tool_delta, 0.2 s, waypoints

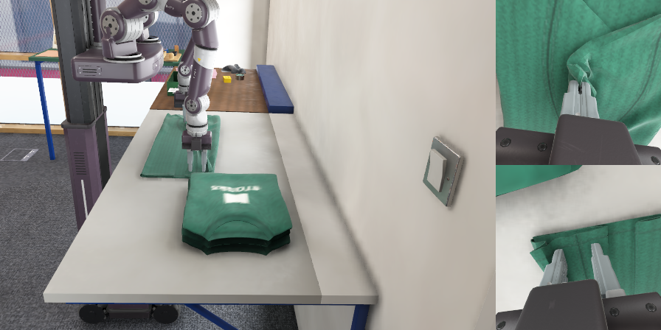R -144 600 1290, 0 100 0, -100 0 -4, 34. L -244 595 1780, 1 100 0, 100 -1 4, 3. Base. Camera 632, 2 41 91, 100 -5 0

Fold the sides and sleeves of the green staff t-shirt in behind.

R499501509500500500500 L500500500500500500502
